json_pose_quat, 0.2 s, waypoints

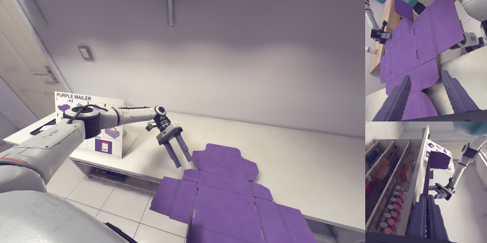R 241 -134 76, 30 95 -8, 16 4 99, 3. L 436 174 76, -44 -75 -49, -25 63 -73, 60. Base. Head 26 38. Camera 147 38 550, 71 35 -62, 44 -90 0
{"right": {"position": [0.241, -0.134, 0.076], "rotation": [0.057, 0.163, 0.718, 0.675], "gripper": 0.003}, "left": {"position": [0.436, 0.174, 0.076], "rotation": [0.264, 0.017, -0.864, 0.429], "gripper": 0.060}, "base": [0.000, 0.000, 0.000], "head": [0.454, 0.665]}

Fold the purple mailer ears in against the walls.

{"right": {"rotation": [0.057, 0.163, 0.717, 0.675], "gripper": 0.000}, "left": {"position": [0.435, 0.160, 0.052], "rotation": [0.263, 0.013, -0.865, 0.427]}}
